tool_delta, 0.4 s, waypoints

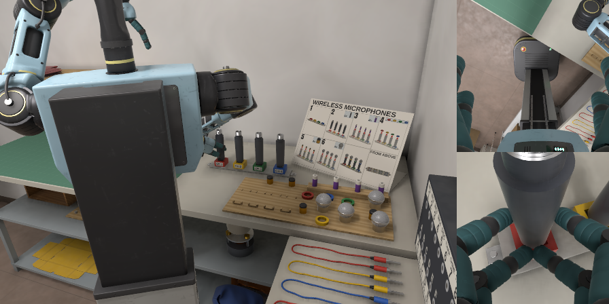R -82 584 1336, 49 62 61, 78 0 -63, 33, tips 19 -24 131, 19 25 132, -19 7 127, -19 -7 126. L -343 103 1157, 0 100 0, 99 0 14, 112, tips 19 66 131, 19 -66 131, -19 -66 131, -19 66 131. Base. Camera 1441, -3 40 91, 100 6 0

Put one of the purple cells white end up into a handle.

R500500501500500500515t500492501i500506500m500522505r500478505 L500500500 B500500500
